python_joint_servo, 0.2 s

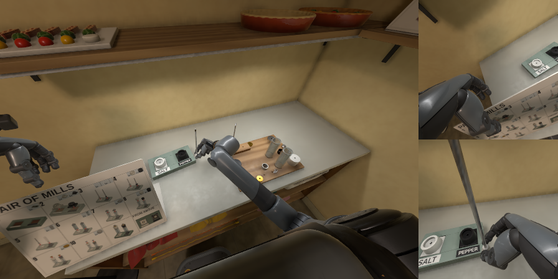R joints 5 20 -25 111 18 -61 66, 561 -85 102, 6 64 -77, 95 -28 -16, 3, tips 15 30 123, 24 54 124, 6 45 64, -14 43 56. L joints 57 115 -54 114 -78 72 -146, 434 356 338, -34 -9 -94, -90 -26 35, 59, tips 17 -9 124, 27 -85 125, 6 -85 125, -16 -85 121. Torso joints 772. Base. Head -16 47. Camera 127 -22 676, 66 -19 -73, -28 -96 0
right.servo_j([0.087, 0.354, -0.442, 1.933, 0.318, -1.058, 1.146])
right.gripper.move(0.003)
right.move_thumb(0.015, 0.030, 0.123)
right.move_index(0.024, 0.054, 0.124)
right.move_middle(0.006, 0.045, 0.064)
right.move_ring(-0.014, 0.043, 0.056)
left.servo_j([0.994, 2.009, -0.950, 1.984, -1.368, 1.258, -2.541])
left.gripper.move(0.059)
left.move_thumb(0.017, -0.009, 0.124)
left.move_index(0.027, -0.085, 0.125)
left.move_middle(0.006, -0.085, 0.125)
left.move_ring(-0.016, -0.085, 0.121)
torso.move(0.772)
base.move(0.000, 0.000, 0.000)
head.move(-0.280, 0.820)

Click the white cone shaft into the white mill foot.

right.servo_j([0.215, 0.322, -0.506, 1.820, 0.403, -1.044, 1.076])
right.gripper.move(0.000)
right.move_thumb(0.019, 0.046, 0.118)
right.move_index(0.023, 0.039, 0.117)
left.servo_j([0.993, 2.009, -0.952, 1.984, -1.367, 1.257, -2.543])
left.gripper.move(0.060)
